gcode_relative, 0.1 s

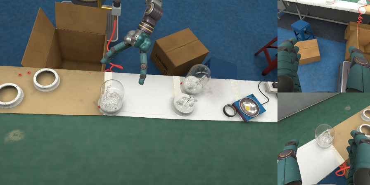R 291 -1146 1033, -39 -62 -68, -84 55 -2, 202, tips 0 -120 232, 37 117 235, 0 117 235, -37 117 234. L 614 -24 895, 22 -83 -52, -96 -28 3, 202, tips 0 120 232, 37 -117 234, 0 -117 234, -37 -117 234. Camera 172 -1896 2091, 16 49 -86, 99 -4 16

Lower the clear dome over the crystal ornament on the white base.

T1 G91 G1 X1.9 Y3.0 Z3.7
